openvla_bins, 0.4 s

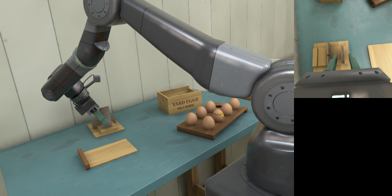R -170 86 944, 54 70 46, 44 23 -87, 37. Base. Camera 405, -11 -95 -30

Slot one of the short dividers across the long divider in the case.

130 124 128 105 117 172 86 128 128 128
